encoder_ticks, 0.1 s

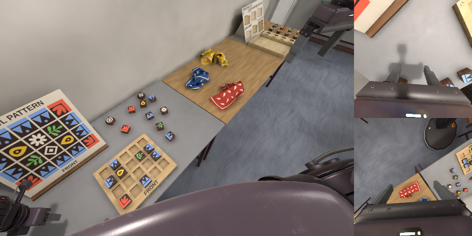R joints -4 143 -5 89 -80 53 94, 395 -499 1283, 0 0 -100, 0 100 0, 110. L joints 73 97 -110 116 -55 -13 -91, 270 435 867, 0 0 -100, -25 -97 0, 60. Torso joints 814. Base. Camera 123 -21 1515, 56 -17 -81, -28 -96 0
2006,3675,1994,3064,1137,2652,3114,110,2874,3156,798,3365,1427,1898,1016,60,814,0,0,2048

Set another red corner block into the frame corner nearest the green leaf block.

2006,3676,1994,3064,1137,2652,3115,110,2869,3166,821,3252,1425,1972,1059,60,814,0,0,2048
